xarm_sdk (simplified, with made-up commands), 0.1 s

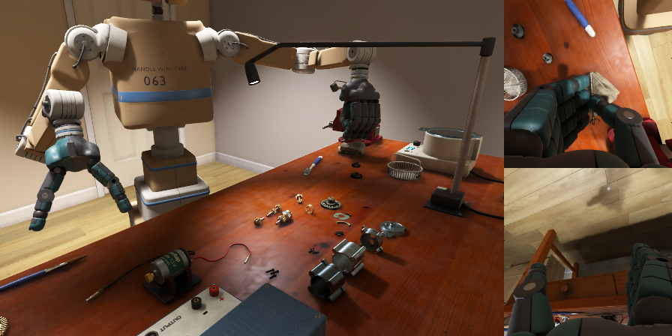R 446 -320 740, 44 0 -90, 0 100 0, 156, tips 0 -96 181, 43 93 184, 14 93 184, -14 93 184, -43 93 184. L 461 544 839, 13 -11 -99, -99 5 -14, 0, tips 0 12 180, 43 -8 183, 14 -8 183, -14 -8 183, -43 -8 183. Camera 1247 -300 1094, -83 46 -33, 48 87 0
right.set_servo_cartesian([445.9, -320.1, 739.9, -179.8, 26.3, -179.8])
right.set_gripper_position(850)
right.move_thumb(0.0, -95.8, 180.6)
right.move_index(42.7, 92.9, 183.7)
right.move_middle(14.2, 92.9, 183.7)
right.move_ring(-14.2, 92.9, 183.7)
right.move_little(-42.7, 92.9, 183.7)
left.set_servo_cartesian([460.6, 544.3, 839.2, -172.1, -6.1, -94.0])
left.set_gripper_position(0)
left.move_thumb(0.0, 12.1, 179.8)
left.move_index(42.7, -7.9, 183.2)
left.move_middle(14.2, -8.0, 183.2)
left.move_ring(-14.2, -7.9, 183.2)
left.move_little(-42.7, -7.9, 183.2)

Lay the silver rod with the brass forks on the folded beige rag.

right.set_servo_cartesian([446.0, -320.1, 740.0, -179.8, 26.4, -179.8])
right.move_index(42.7, 92.8, 183.7)
right.move_middle(14.2, 92.8, 183.7)
right.move_ring(-14.2, 92.8, 183.7)
right.move_little(-42.7, 92.8, 183.7)
left.set_servo_cartesian([461.5, 544.1, 827.1, -172.1, -6.1, -94.0])
left.move_thumb(0.0, 9.5, 179.3)
left.move_index(42.7, -6.6, 182.7)
left.move_middle(14.2, -8.2, 183.4)
left.move_ring(-14.2, -4.6, 181.7)
left.move_little(-42.7, -6.6, 182.7)
